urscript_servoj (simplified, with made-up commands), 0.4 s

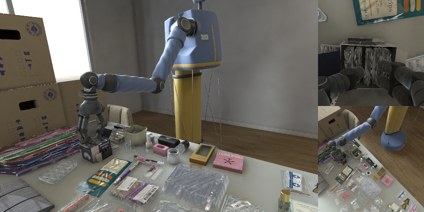R joints 20 38 56 65 11 -100 -5, 457 -1092 104, 3 -9 -100, 36 -93 10, 21, tips 0 -23 177, 15 21 178, -15 21 178. Torso joints 815. Camera 1287 -1219 444, -83 49 -26, 53 85 -6
servoj([0.3411, 0.6574, 0.9771, 1.1259, 0.1905, -1.7536, -0.0890])
rq_move(220)
set_thumb([0.000, -0.023, 0.177])
set_index([0.015, 0.021, 0.178])
set_middle([-0.015, 0.021, 0.178])
set_torso([0.815])

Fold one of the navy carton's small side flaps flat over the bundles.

servoj([0.3314, 0.6524, 0.9673, 1.2012, 0.1970, -1.8032, -0.0817])
rq_move(198)
set_thumb([0.000, -0.030, 0.177])
set_index([0.015, 0.028, 0.178])
set_middle([-0.015, 0.028, 0.178])
